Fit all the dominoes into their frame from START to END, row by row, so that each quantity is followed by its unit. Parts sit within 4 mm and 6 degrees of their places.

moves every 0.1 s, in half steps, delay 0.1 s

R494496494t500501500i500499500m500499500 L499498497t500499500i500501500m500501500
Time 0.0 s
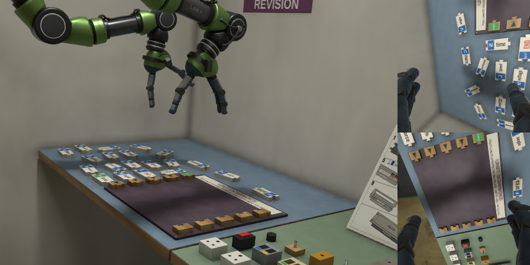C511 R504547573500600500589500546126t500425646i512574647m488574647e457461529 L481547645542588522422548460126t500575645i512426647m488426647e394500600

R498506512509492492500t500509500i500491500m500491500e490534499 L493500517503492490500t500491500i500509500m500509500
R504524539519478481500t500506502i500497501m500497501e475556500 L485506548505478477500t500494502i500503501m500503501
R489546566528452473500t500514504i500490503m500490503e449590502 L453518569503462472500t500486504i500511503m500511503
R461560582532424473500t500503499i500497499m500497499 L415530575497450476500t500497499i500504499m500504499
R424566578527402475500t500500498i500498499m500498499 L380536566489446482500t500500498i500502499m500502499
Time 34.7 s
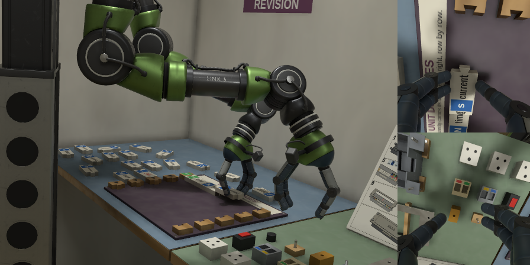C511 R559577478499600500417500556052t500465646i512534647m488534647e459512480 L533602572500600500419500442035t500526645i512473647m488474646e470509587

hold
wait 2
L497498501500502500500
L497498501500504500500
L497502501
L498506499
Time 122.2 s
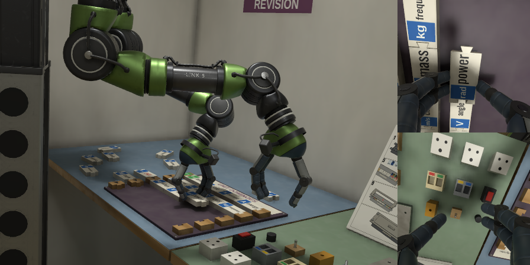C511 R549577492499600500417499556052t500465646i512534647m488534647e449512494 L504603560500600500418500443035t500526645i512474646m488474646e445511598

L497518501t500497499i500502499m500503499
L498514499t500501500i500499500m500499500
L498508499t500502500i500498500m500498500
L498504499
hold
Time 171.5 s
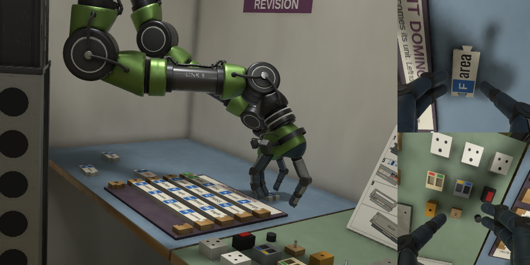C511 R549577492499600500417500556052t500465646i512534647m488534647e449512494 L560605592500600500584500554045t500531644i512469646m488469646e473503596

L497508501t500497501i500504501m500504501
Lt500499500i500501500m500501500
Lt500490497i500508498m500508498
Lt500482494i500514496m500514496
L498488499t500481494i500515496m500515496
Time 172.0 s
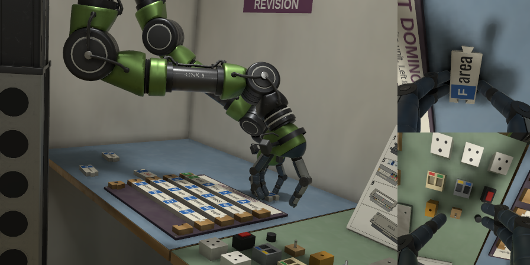C511 R549577492499600500417500556052t500465646i512534647m488534647e449512494 L560609593500600500584500554037t500527645i512473646m488473646e476502595

L498466499500498500500m500515496
L482444496500484500500t500484495
L452428493500460500500t500485496i500513497m500514497
L418434488500432500500t500486496m500513497
L388454483500406500500i500512497m500512497
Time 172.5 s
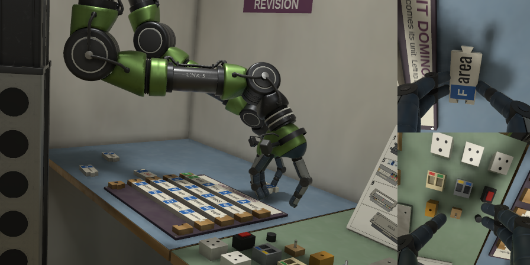C511 R549577492499600500417499556052t500465646i512534647m488534647e449512494 L557601592500600500579500561035t500526644i512474646m488474646e467506596

L372476480500390500500t500487496i500511497
L366490480500382500500m500511497
L364498479498380499500t500488497i500510497
L361500480495380496500
L361500480492380491500
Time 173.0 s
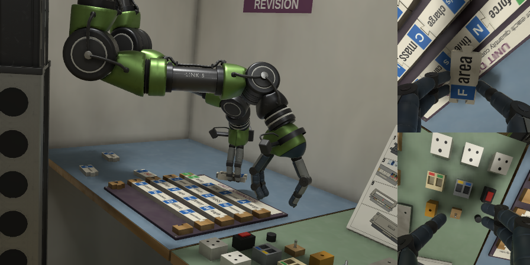C511 R549577492499600500417499556052t500465646i512534647m488534647e449512494 L532595588502600499515501599035t500526645i512474646m488474646e451510597

L361500482489380490500
L361500482488380492500
L361500482486380498500
L361500482485380501500
L361500480484380505500
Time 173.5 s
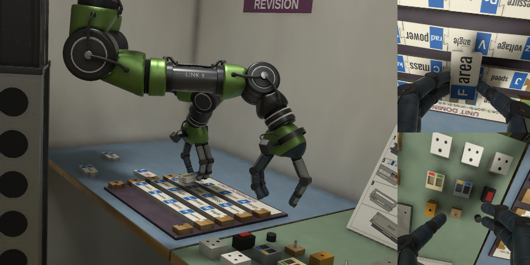C511 R549577492499600500417500556052t500465646i512534647m488534647e449512494 L503595583511599496434510574035t500526645i512474646m488474646e432512603

L359500480485378508500
L360500478487378513500
L362500478492380518500
L364504479497380522500t500489497i500509498m500510497
L378516480500394521500
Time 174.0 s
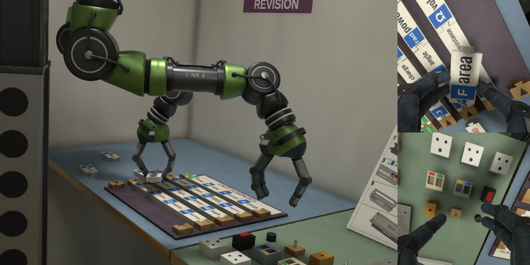C511 R549577493499600500417499556052t500465646i512534647m488534647e449512494 L475595579510599497401510495035t500526645i512474646m488474646e411509612

L404538484501418517500
L438544490499446510500t500488497
hold
L487514500499488502500
hold
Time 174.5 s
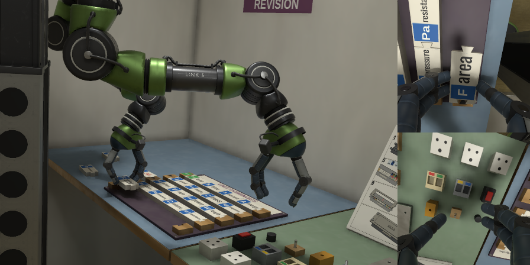C511 R549577493499600500417500556052t500465646i512534647m488534647e449512494 L456601576500600500417500444035t500526645i512474646m488474646e401505618

hold
L498500499
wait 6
L501500498
hold
hold
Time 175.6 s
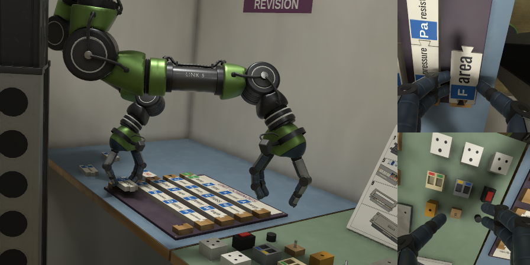C511 R549577493499600500417500556052t500465646i512534647m488534647e449512494 L456602576500600500418500442035t500526645i512474646m488474646e401505618

hold
L501502498
L501506498
L500508500
L500510500
L500514500
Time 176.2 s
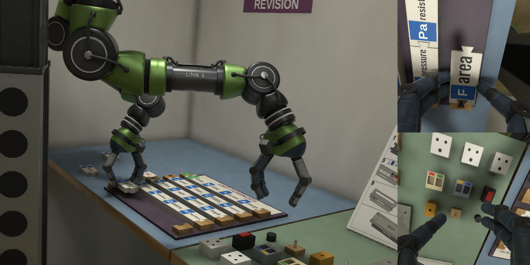C511 R549577493499600500417500556052t500465646i512534647m488534647e449512494 L456603575500600500418500442035t500526645i512474646m488474646e402506617

L498518499t500491498i500507498m500508498
L498518499t500497499i500503499m500503499
L498516499t500501500i500499500m500499500
L498510499t500502500i500498500m500498500
hold
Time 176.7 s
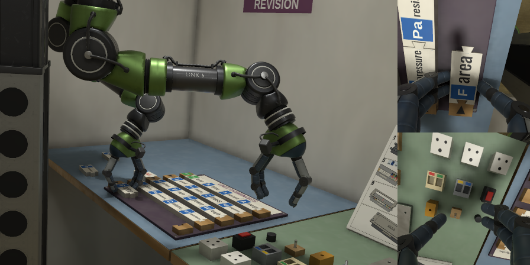C511 R549577493499600500417500556052t500465646i512534647m488534647e449512494 L456606575500600500418500442037t500527645i512473646m488473646e404506617

hold
hold
hold
L500480500i500499500m500499500
L503458503t500504500i500495500m500495500
L524440524500502500500t500506500i500494500m500494500
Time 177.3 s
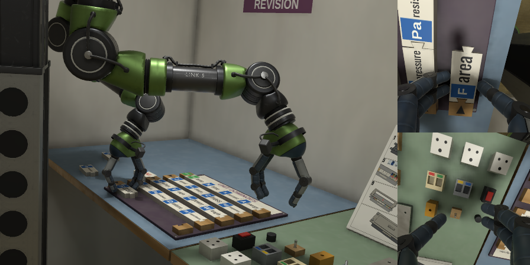C511 R549577493499600500417500556052t500465646i512534647m488534647e449512494 L456605575500600500418500442040t500529645i512471646m488472646e403506617

L547438551
L570452582500504494500
L581472608501504490500
L573488631504504487500
L558496645506504487500
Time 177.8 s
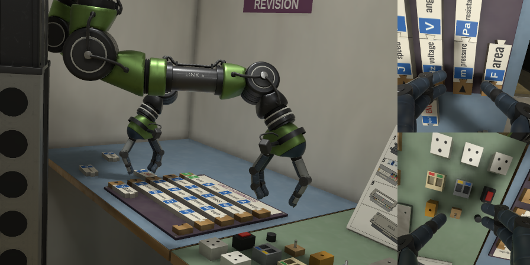C511 R549577492500600500417500556052t500465646i512534647m488534647e449512494 L468595590504600499417502444051t500534645i512466646m488466646e401506606

L532498653509504490500
L508498658510504495500
L479500657511504499500
L453500651512504502500
L425500635511504506500
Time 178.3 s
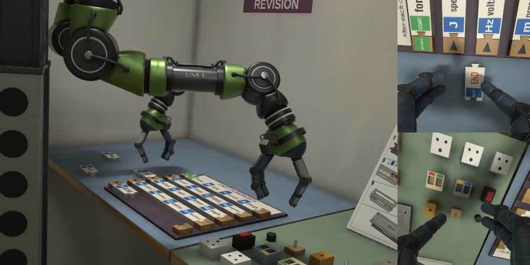C511 R549577493499600500417500556052t500465646i512534647m488534647e449512494 L473595622509600503416509447051t500534645i512466646m488466646e410509591

L399500619510504507500
L374500590505504510500
L355500558503504511500
L347500518496504511500
L347500480492504512500
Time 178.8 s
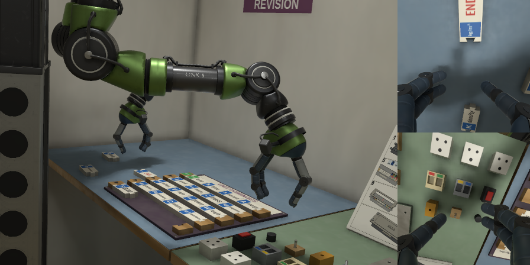C511 R549577493499600500417500556052t500465646i512534647m488534647e449512494 L449595643505600506414507449051t500534645i512466646m488466646e419509581

L357504441491504510500
L375508413
L403518403496502505500
L434522411499502504500
L463520440
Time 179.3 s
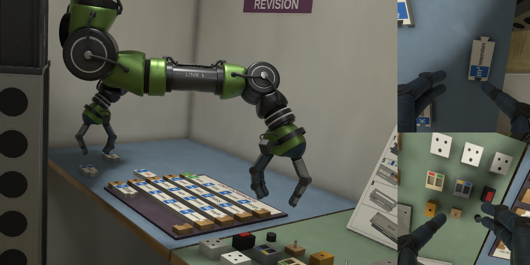C511 R549577492499600500417500556052t500465646i512534647m488534647e449512494 L423596630501600500413501450051t500534645i512466646m488466646e428503563

hold
hold
hold
hold
L498500499
